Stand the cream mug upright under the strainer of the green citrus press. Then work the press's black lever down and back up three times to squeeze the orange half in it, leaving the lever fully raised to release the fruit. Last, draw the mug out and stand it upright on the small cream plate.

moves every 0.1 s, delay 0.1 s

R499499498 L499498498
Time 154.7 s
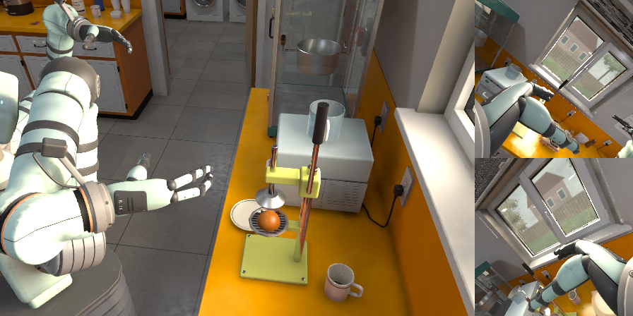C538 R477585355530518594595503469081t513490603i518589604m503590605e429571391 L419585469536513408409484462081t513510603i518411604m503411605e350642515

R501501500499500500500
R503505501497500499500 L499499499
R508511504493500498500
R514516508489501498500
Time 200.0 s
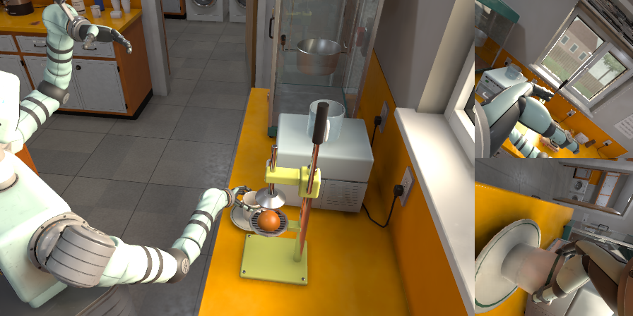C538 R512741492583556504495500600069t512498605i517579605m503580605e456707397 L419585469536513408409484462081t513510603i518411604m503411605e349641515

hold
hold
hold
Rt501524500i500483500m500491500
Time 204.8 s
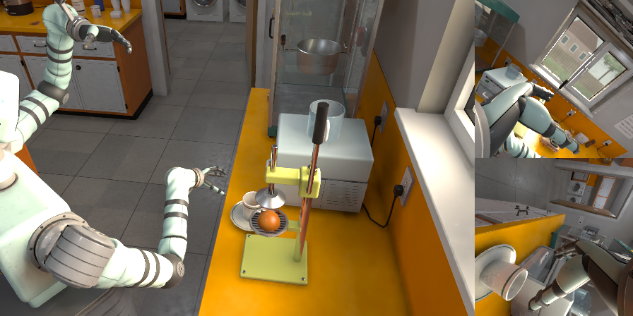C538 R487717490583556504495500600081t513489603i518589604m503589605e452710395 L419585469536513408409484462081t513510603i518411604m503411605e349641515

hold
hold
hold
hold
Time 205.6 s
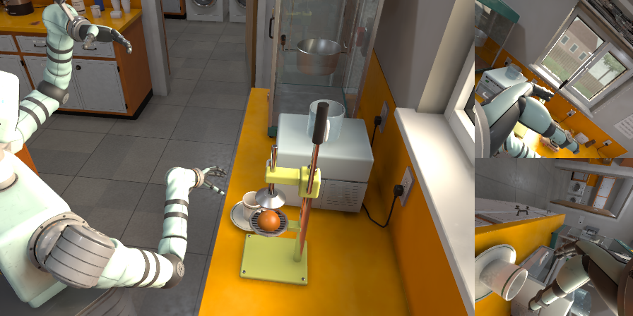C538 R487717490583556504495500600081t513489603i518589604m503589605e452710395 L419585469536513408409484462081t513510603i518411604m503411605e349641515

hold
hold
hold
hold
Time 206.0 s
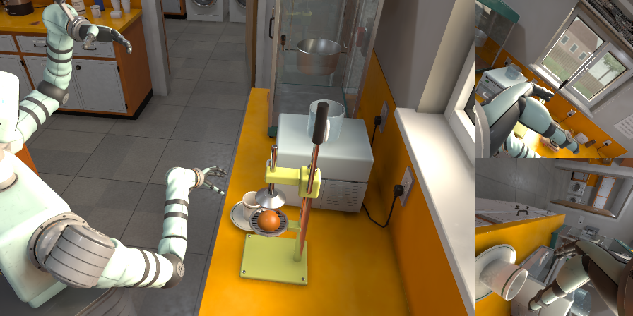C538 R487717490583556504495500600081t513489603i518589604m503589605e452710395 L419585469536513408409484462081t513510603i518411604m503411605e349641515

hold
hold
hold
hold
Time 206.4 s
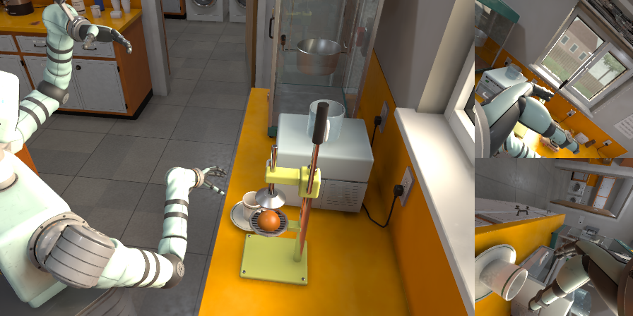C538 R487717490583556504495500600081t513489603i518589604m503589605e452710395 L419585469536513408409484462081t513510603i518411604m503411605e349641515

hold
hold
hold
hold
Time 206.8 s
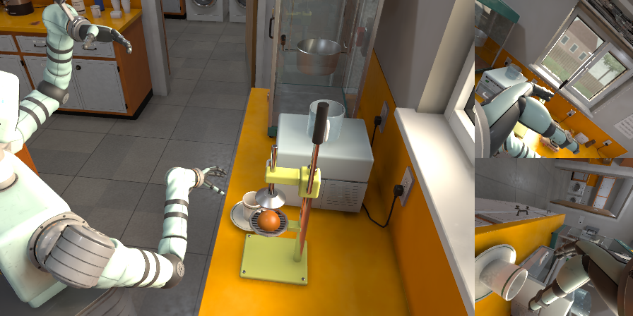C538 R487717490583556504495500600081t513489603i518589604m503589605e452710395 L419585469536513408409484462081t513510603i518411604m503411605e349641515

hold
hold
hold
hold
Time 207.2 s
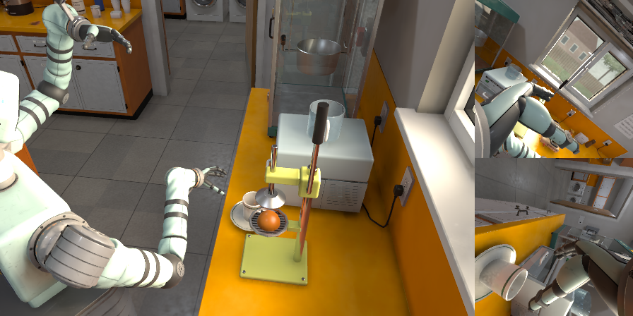C538 R487717490583556504495500600081t513489603i518589604m503589605e452710395 L419585469536513408409484462081t513510603i518411604m503411605e349641515

hold
hold
hold
hold
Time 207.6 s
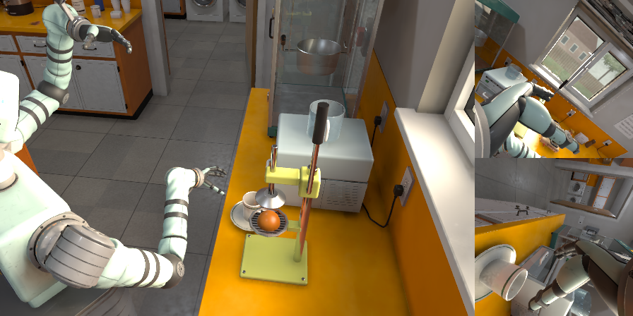C538 R487717490583556504495500600081t513489603i518589604m503589605e452710395 L419585469536513408409484462081t513510603i518411604m503411605e349641515

hold
hold
hold
hold
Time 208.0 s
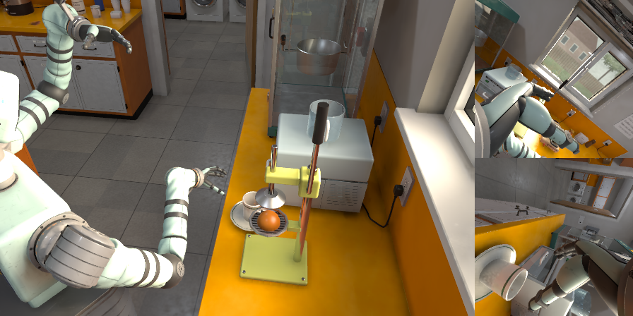C538 R487717490583556504495500600081t513489603i518589604m503589605e452710395 L419585469536513408409484462081t513510603i518411604m503411605e349641515

hold
hold
hold
hold
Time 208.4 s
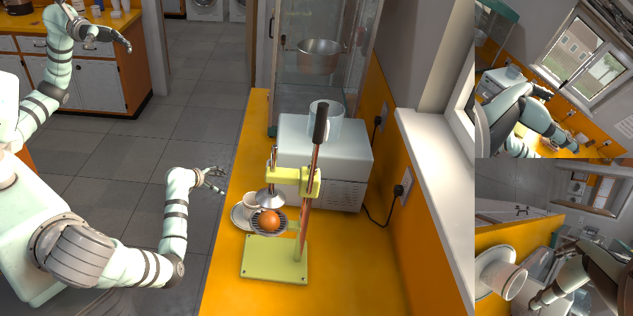C538 R487717490583556504495500600081t513489603i518589604m503589605e452710395 L419585469536513408409484462081t513510603i518411604m503411605e349641515

hold
hold
hold
hold
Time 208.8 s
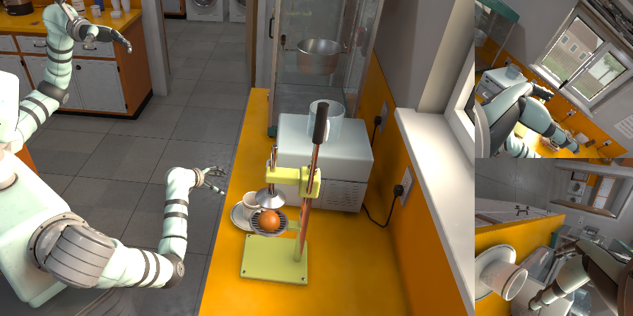C538 R487717490583556504495500600081t513489603i518589604m503589605e452710395 L419585469536513408409484462081t513510603i518411604m503411605e349641515

hold
hold
hold
hold
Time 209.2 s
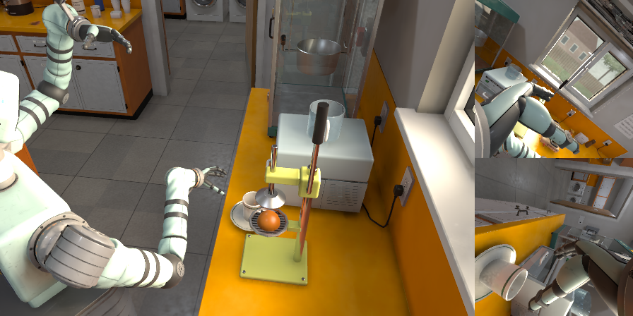C538 R487717490583556504495500600081t513489603i518589604m503589605e452710395 L419585469536513408409484462081t513510603i518411604m503411605e349641515

hold
hold
hold
hold
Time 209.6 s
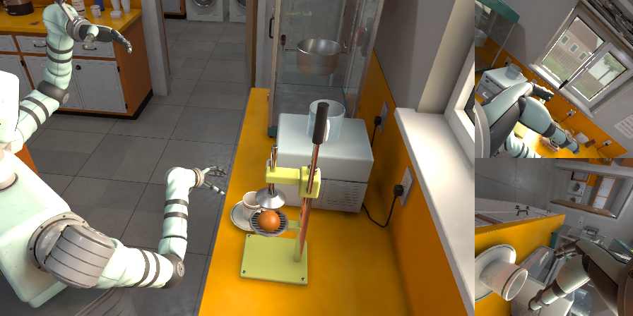C538 R487717490583556504495500600081t513489603i518589604m503589605e452710395 L419585469536513408409484462081t513510603i518411604m503411605e349641515

hold
hold
hold
hold
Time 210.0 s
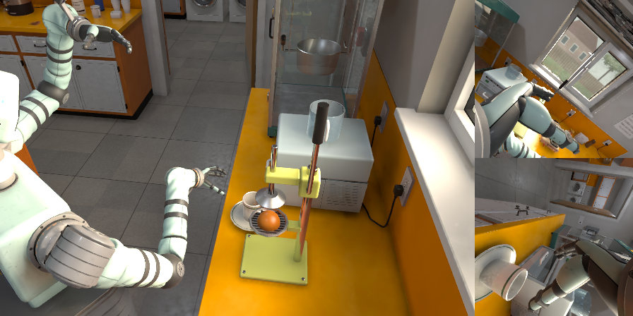C538 R487717490583556504495500600081t513489603i518589604m503589605e452710395 L419585469536513408409484462081t513510603i518411604m503411605e349641515

hold
hold
hold
hold
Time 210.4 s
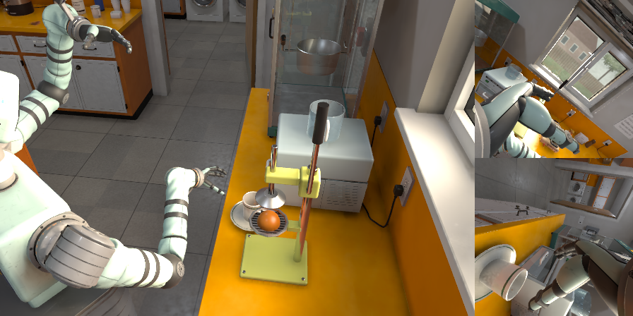C538 R487717490583556504495500600081t513489603i518589604m503589605e452710395 L419585469536513408409484462081t513510603i518411604m503411605e349641515

hold
hold
hold
hold
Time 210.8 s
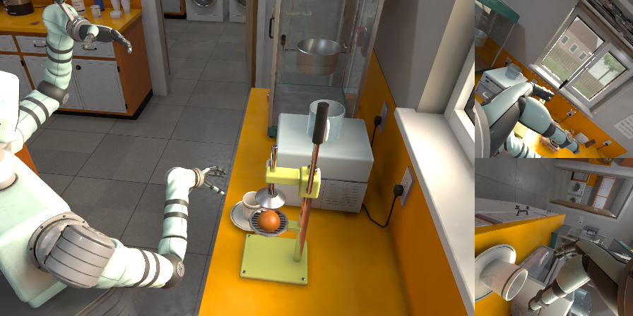C538 R487717490583556504495500600081t513489603i518589604m503589605e452710395 L419585469536513408409484462081t513510603i518411604m503411605e349641515

hold
hold
hold
hold
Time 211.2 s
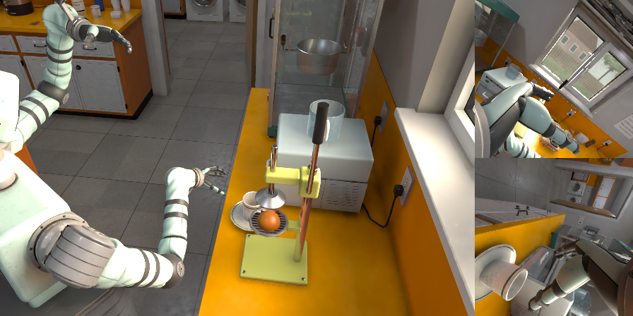C538 R487717490583556504495500600081t513489603i518589604m503589605e452710395 L419585469536513408409484462081t513510603i518411604m503411605e349641515

hold
hold
hold
hold
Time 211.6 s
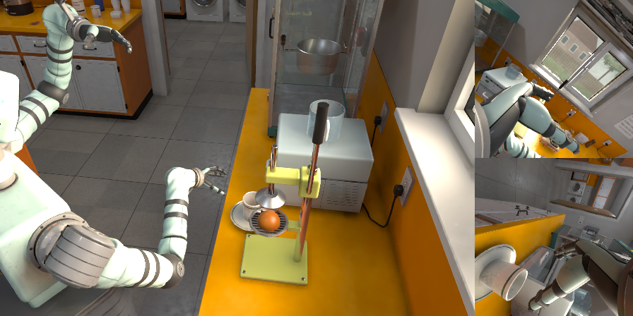C538 R487717490583556504495500600081t513489603i518589604m503589605e452710395 L419585469536513408409484462081t513510603i518411604m503411605e349641515

hold
hold
hold
hold
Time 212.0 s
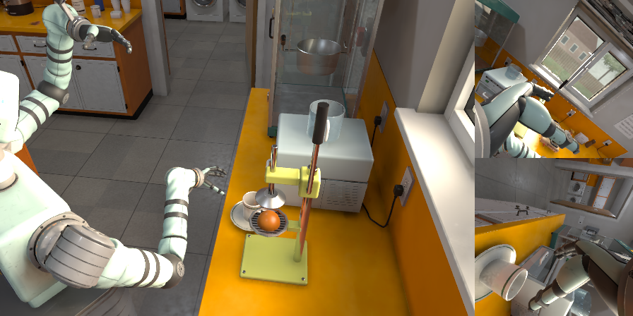C538 R487717490583556504495500600081t513489603i518589604m503589605e452710395 L419585469536513408409484462081t513510603i518411604m503411605e349641515

hold
hold
hold
hold
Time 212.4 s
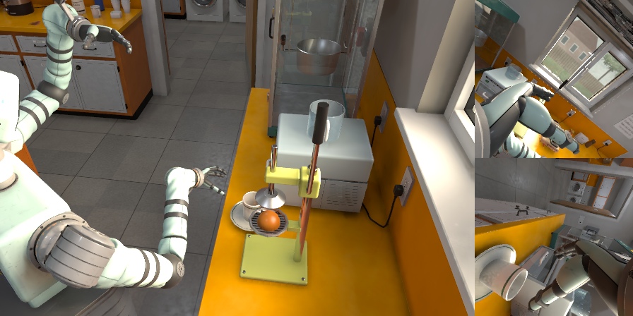C538 R487717490583556504495500600081t513489603i518589604m503589605e452710395 L419585469536513408409484462081t513510603i518411604m503411605e349641515

hold
hold
hold
hold
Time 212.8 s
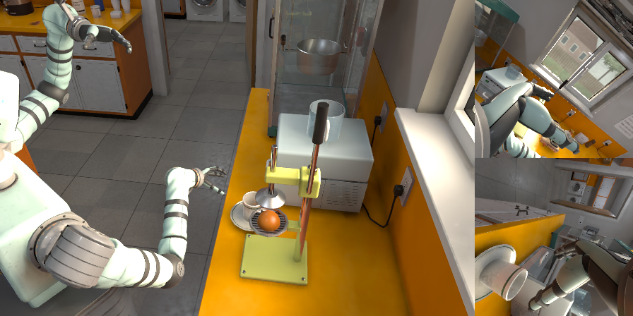C538 R487717490583556504495500600081t513489603i518589604m503589605e452710395 L419585469536513408409484462081t513510603i518411604m503411605e349641515

hold
hold
hold
hold
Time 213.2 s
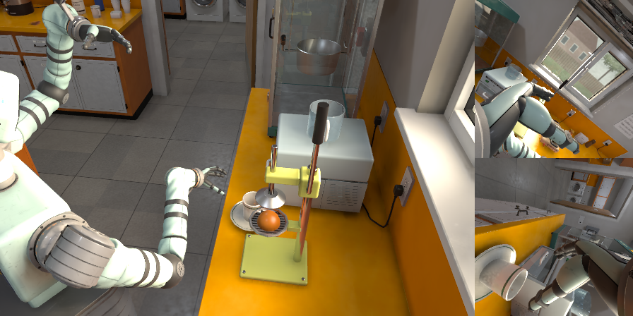C538 R487717490583556504495500600081t513489603i518589604m503589605e452710395 L419585469536513408409484462081t513510603i518411604m503411605e349641515

done
